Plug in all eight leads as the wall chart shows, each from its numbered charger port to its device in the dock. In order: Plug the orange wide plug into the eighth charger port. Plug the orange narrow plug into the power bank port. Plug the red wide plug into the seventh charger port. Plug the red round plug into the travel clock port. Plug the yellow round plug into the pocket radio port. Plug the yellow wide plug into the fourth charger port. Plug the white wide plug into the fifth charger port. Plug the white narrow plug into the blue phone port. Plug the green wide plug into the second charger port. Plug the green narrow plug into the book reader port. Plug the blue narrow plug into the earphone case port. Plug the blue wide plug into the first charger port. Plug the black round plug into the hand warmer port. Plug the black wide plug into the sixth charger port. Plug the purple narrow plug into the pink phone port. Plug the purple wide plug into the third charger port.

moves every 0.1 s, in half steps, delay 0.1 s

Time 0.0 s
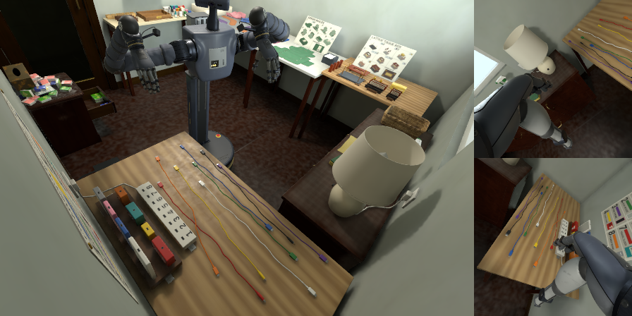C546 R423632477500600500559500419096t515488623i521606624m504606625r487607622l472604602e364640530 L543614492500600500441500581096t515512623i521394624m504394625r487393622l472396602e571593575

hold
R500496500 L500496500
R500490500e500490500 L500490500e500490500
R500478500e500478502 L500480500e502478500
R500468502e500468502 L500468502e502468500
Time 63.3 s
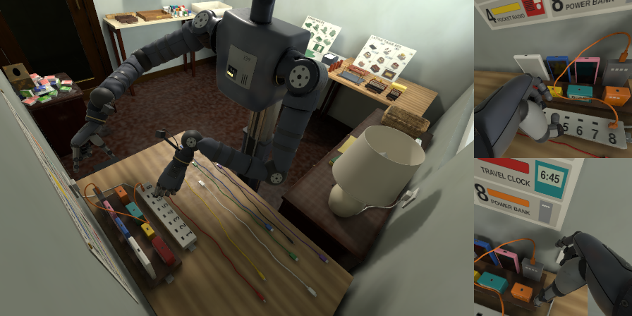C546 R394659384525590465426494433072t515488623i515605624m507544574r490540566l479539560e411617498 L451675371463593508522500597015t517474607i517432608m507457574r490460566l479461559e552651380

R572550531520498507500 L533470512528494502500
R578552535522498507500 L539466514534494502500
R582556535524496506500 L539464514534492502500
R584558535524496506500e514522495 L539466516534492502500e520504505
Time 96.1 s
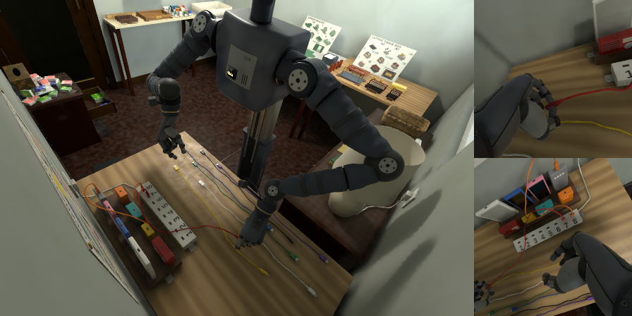C546 R464650394561560448427568493015t515526624i515568625m507544575r490540567l478539560e426637489 L523689335478597501536508593000t517461606i518441607m506455563r490458556l478458551e613603353

R502500498 L426474569504484528500
R508502493 L426476569504484526500
R511504487 L426476569502484526500
R515506483 L428476569502484526500e458582537
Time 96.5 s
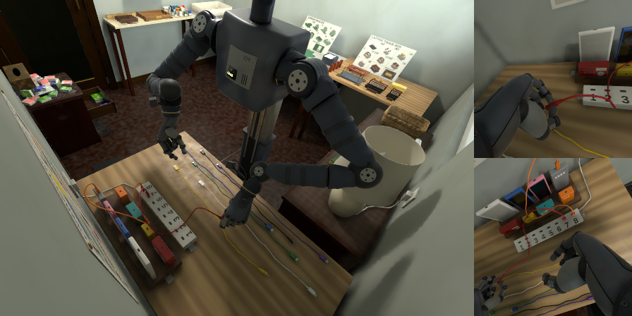C546 R465650393561560448427568493015t515526624i515568625m507544575r490540567l478539560e427637488 L506683350459591499523511597000t517461606i518441607m506455563r490457556l478458551e608616356

R519508481 L428476569504484526500e453582541
R519508483 L426476569504484526500e447582550
R517506485 L428476569504484526500e442580558
R513506485 L430478567502486524500e440572560
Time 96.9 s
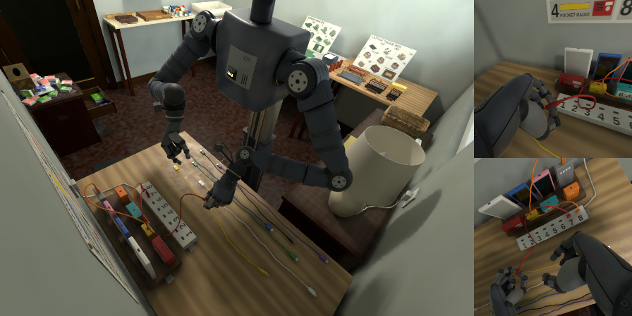C546 R469652389561560448427568493015t515526624i515568625m507544575r490540567l478539560e429639483 L490677364443582495509512599000t517461606i518441607m506455563r490457556l478458551e598634365

R511506487 L438480560501488522500e443560556
R509504489 L453484545501490518500e455542545
R508502493 L472492528501494512500
L487496513
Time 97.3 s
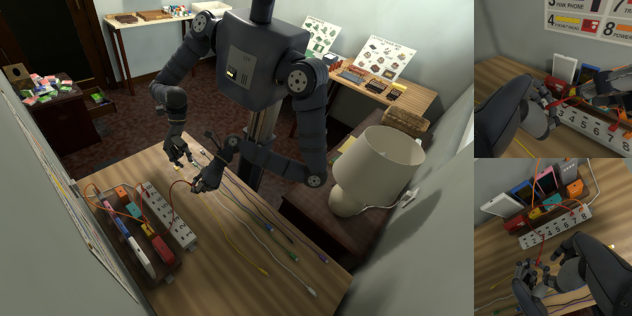C546 R471653386561560448427568493015t515526624i515568625m507544575r490540567l478539560e431640480 L478673375432573490498512599000t517461606i518441607m506455563r490457556l478458551e586647376

hold
hold
R500500500
hold
hold
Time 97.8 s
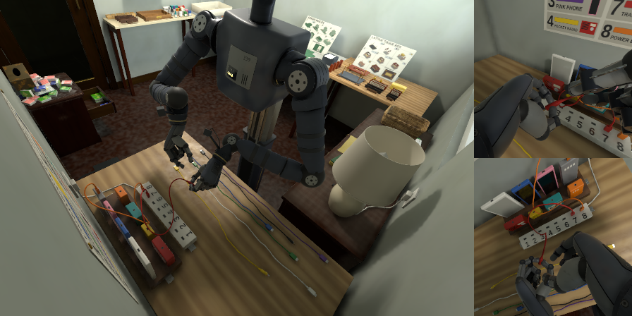C546 R472653386561560448427568493015t515526624i515568625m507544575r490540567l478539560e431640480 L477673376431572490498512599000t517461606i518441607m506455563r490457556l478458551e585648378

R510514495498502496500
R517528491497504492500
R523540486495506492500
R521546483496506494500
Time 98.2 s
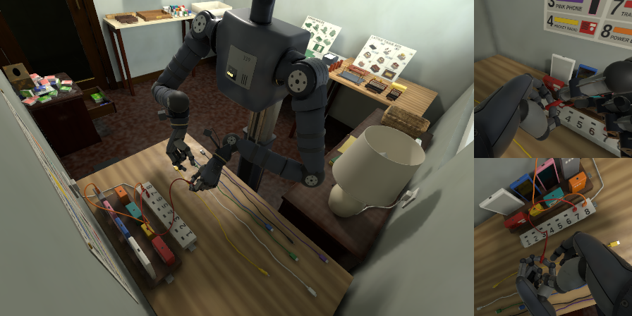C546 R474657385562557446429570493015t515526624i515568625m507544575r490540567l478539560e433642481 L477673376431572490498512599000t517461606i518441607m506455563r490457556l478458551e585648378

R503544486496506494500
R483538491496506494500
R477528491496504496500
R485518487498502498500e496496500
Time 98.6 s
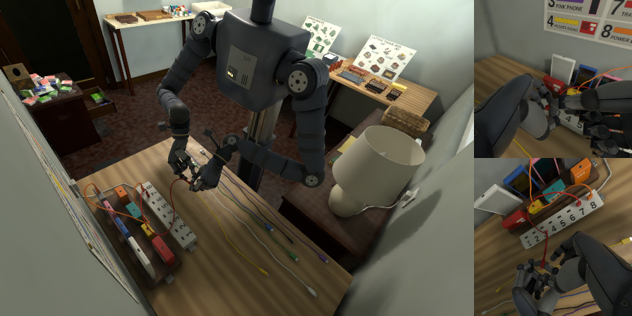C546 R474665382562553442432573494015t515526624i515568625m507544575r490540567l478539560e437645484 L477673376431572490498512599000t517461606i518441607m506455563r490457556l478458551e585648378

R493508484
R499502486
R501498492
hold
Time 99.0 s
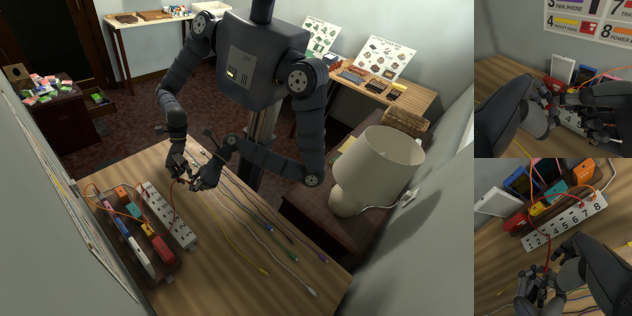C546 R472667379562552441432573494015t515526624i515568625m507544575r490540567l478539560e437644483 L477673376431572490498512599000t517461606i518441607m506455563r490457556l478458551e585648378

hold
hold
hold
hold
R504500496t499504500i500496500
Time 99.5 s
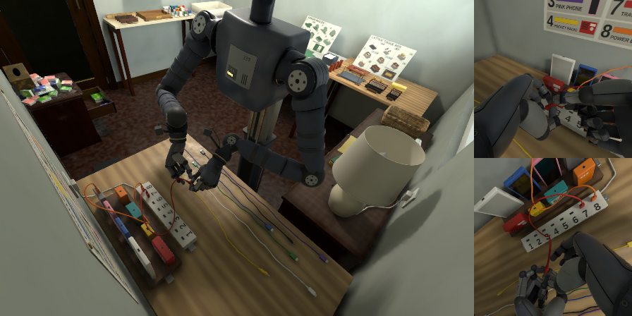C546 R472667379562553441432573494015t515526624i515568625m507544575r490540567l478539560e437644483 L477673376431572490498512599000t517461606i518441607m506455563r490457556l478458551e585648378

R504500494500500502500
R504500494t500504500i500496500
R504502494500502502500t500504500i500496500
Rt500504500i500496500
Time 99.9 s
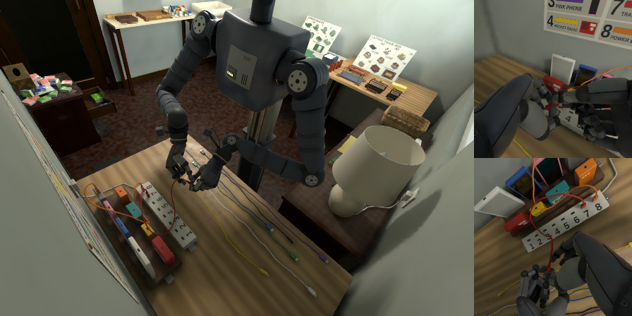C546 R473667378561553441431572493009t515530624i515564625m507544575r490540567l478539560e437644481 L477673376431572490498512599000t517461606i518441607m506455563r490457556l478458551e585648378

Rt500504500i500496500
Rt500504500i500496500
Rt500504500i500496500
Rt500504500i501495500
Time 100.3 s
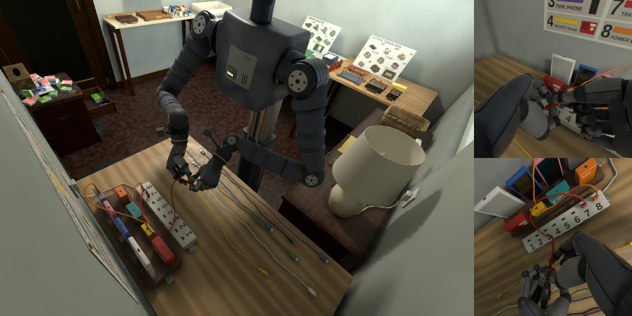C546 R473667377561553441431572494002t515534624i516560625m507544575r490540567l478539560e438645481 L477673376431572490498512599000t517461606i518441607m506455563r490457556l478458551e585648378

Rt500504500i501495500
Rt500504500
Rt500503499i500496499m500500499r500500499l500500499
Rt501507497i501493497m500500497r500500497l501500497
